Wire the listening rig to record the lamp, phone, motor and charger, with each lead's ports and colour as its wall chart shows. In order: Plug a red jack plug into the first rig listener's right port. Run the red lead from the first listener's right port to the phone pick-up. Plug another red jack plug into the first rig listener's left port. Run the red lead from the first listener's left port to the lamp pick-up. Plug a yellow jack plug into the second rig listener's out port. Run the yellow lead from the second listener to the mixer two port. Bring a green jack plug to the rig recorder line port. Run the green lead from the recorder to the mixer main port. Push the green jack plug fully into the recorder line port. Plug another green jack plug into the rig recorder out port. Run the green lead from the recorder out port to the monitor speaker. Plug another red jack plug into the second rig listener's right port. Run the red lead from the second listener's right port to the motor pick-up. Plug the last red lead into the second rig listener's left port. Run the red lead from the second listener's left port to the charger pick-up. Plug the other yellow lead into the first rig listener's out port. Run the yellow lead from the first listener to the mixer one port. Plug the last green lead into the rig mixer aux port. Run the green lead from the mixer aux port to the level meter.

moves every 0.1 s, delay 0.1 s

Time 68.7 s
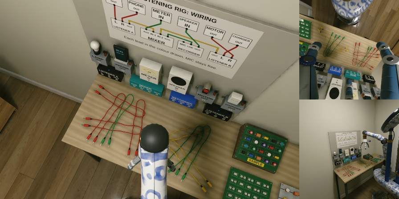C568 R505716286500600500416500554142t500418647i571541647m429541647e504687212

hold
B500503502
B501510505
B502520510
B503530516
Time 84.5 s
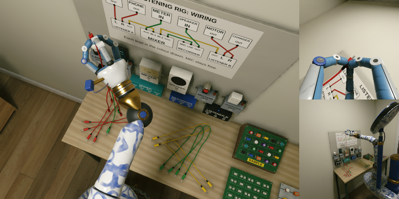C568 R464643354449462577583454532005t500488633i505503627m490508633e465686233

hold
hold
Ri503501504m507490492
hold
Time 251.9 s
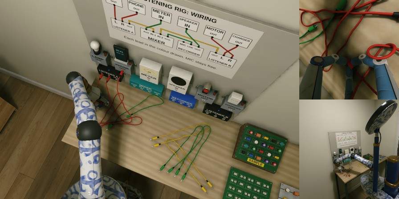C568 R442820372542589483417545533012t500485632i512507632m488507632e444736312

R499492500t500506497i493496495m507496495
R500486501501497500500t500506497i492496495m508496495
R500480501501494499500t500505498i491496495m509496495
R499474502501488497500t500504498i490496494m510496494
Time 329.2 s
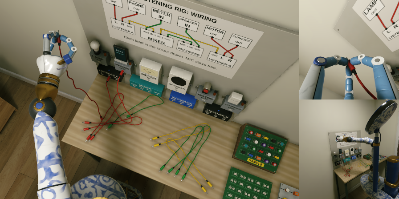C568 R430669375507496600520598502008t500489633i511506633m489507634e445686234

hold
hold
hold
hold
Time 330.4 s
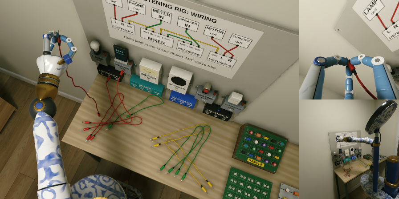C568 R430669375507496600520598502008t500489633i511506633m489507634e445686234

hold
hold
hold
hold
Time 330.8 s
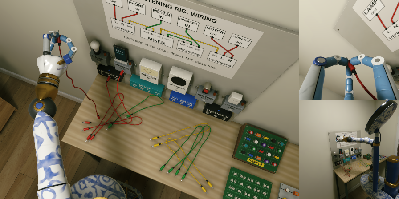C568 R430669375507496600520598502008t500489633i511506633m489507634e445686234

hold
hold
hold
hold
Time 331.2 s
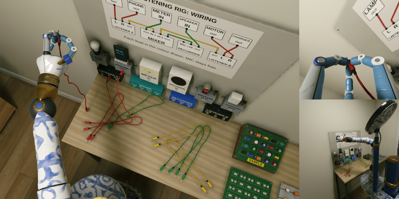C568 R430669375507496600520598502008t500489633i511506633m489507634e445686234

hold
hold
hold
hold
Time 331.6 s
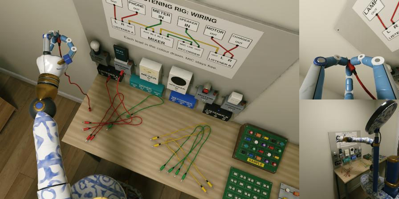C568 R430669375507496600520598502008t500489633i511506633m489507634e445686234

hold
hold
hold
hold
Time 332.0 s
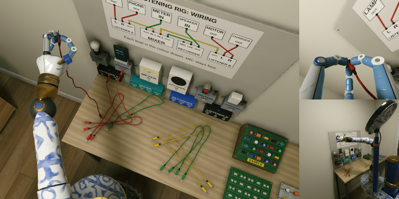C568 R430669375507496600520598502008t500489633i511506633m489507634e445686234

hold
hold
hold
hold
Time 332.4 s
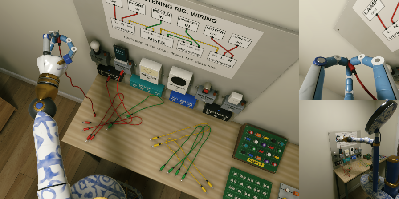C568 R430669375507496600520598502008t500489633i511506633m489507634e445686234

hold
hold
R500488500
R503476497
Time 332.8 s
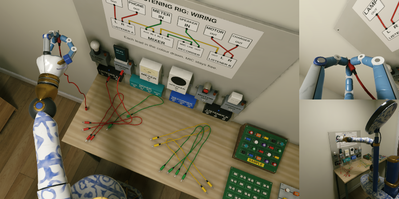C568 R430669375507496600520598502008t500489633i511506633m489507635e445686234

R520474485500504500500
R538474472500508500500
R547471466500509500500
R548470466500510500500
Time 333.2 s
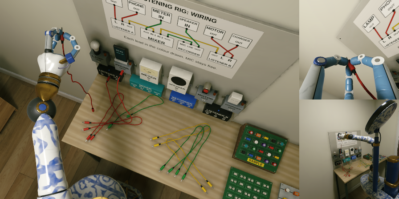C568 R439659368513496599520598501008t500489633i511506633m489507635e446686230

R547478467500512500500i491498494m509497494
R547488466500513500500t500503498i490497494
R547496466500513500500
R548499466500514500500m510497494
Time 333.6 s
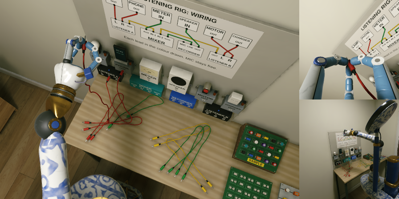C568 R460649353529496596520598498008t500489633i511506633m489507634e449687220

R548500465500515500500i490497493
R548500465500516500500m510496493
R549504465499516500500t500503498i489496492
R548510465499517500500m511496493
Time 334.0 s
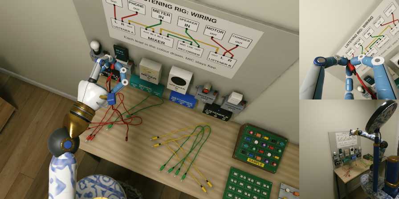C568 R482649337549496587520598494008t500489633i511506633m489507634e448690210

R548516464500518500500t500504498i488496492
R548521464500518500500m512496492
R548530464500518500500t500505497i487496491e485505488
R543539467500517500500
